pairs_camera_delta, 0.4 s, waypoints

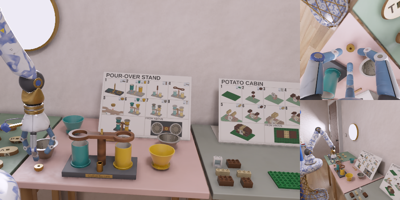R -383 180 920, -5 95 30, -20 -31 93, 44, tips 0 -30 147, 26 15 147, -26 15 147. Base. Camera 537, 5 -95 -30

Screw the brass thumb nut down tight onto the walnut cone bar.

position x=-3 y=+26 z=+10 rotation rx=-0.1 ry=-0.4 rz=+0.3 grip=+1 thumb thumb_x=+0 thumb_y=+1 thumb_z=+0 index index_x=+0 index_y=+0 index_z=-1 middle middle_x=+0 middle_y=+0 middle_z=-1 | base forward=+0 left=+0 turn_left=+0.0
